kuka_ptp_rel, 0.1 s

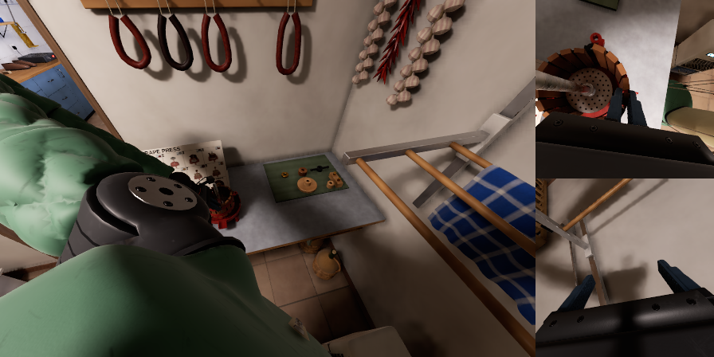R joints 58 143 -24 131 -66 68 -121, 332 -595 1639, 59 -32 -74, 67 71 23, 110. L joints 45 116 -106 137 -143 9 21, 270 543 961, 44 -26 -86, -50 -86 0, 11. Torso joints 858. Base. Head 46 46. Camera 105 59 1619, 49 50 -72, 72 -70 0

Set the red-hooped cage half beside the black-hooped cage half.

L: PTP_REL {A1 -0.21, A2 -0.61, A3 0.10, A4 -0.90, A5 0.23, A6 -0.41, A7 -0.12}
L: GRIP(0.0)
